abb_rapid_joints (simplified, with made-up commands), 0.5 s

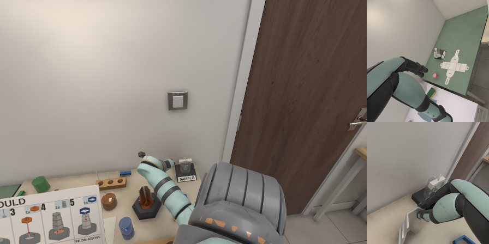R joints 4 12 29 91 -3 -98 138, 328 -583 97, 37 -28 -88, -59 -80 1, 0, tips 13 33 105, 20 44 106, 5 45 105. L joints -34 93 73 110 134 -108 51, 307 469 558, 0 0 -100, -100 0 0, 81, tips 13 10 103, 18 -89 104, 3 -90 105. Torso joints 395. Base. Head -67 33. Camera 31 -81 747, 32 -77 -56, -92 -39 1
T_ROB_R: MoveAbsJ [3.9,12.1,28.7,91.2,-2.6,-98.0,138.4], v10, fine, tool0;
T_ROB_R: g_MoveTo 0.0;
T_ROB_R: Set_thumb [12.6,32.6,105.3];
T_ROB_R: Set_index [20.4,43.6,105.9];
T_ROB_R: Set_middle [5.5,45.4,105.2];
T_ROB_L: MoveAbsJ [-34.3,93.0,72.6,110.1,133.6,-107.7,51.4], v10, fine, tool0;
T_ROB_L: g_MoveTo 80.6;
T_ROB_L: Set_thumb [12.7,10.3,103.3];
T_ROB_L: Set_index [17.8,-89.0,104.3];
T_ROB_L: Set_middle [3.4,-89.5,105.3];
Set_torso [395.2];
Set_base [0.0,0.0,0.0];
Set_head [-67.3,33.5];

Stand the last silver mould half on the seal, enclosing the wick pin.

T_ROB_R: MoveAbsJ [4.8,12.1,30.0,96.6,0.3,-104.1,136.7], v80, fine, tool0;
T_ROB_R: Set_thumb [14.4,53.3,96.7];
T_ROB_R: Set_index [18.1,35.7,101.9];
T_ROB_R: Set_middle [5.0,37.1,101.0];
T_ROB_L: MoveAbsJ [-34.3,92.9,72.6,110.1,133.6,-107.7,51.3], v10, fine, tool0;
Set_head [-67.2,33.5];
